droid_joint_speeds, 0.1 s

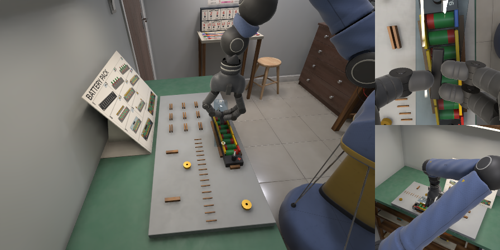R joints -9 134 8 129 -58 26 4, 546 -472 924, 4 -3 -100, -77 64 -5, 7, tips 0 -16 159, 15 13 160, -15 13 161. Torso joints 469. Base. Camera 930 -92 1332, -40 -66 -64, -83 55 -5

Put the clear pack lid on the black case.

[-0.16, -0.06, 0.30, 0.04, -0.12, -0.03, -0.30, 1.00, 0.000, 0.000, 0.000, 0.000, 0.000, 0.000, 0.000, 0.000, 0.000, -0.005, 0.000, 0.000, 0.00]
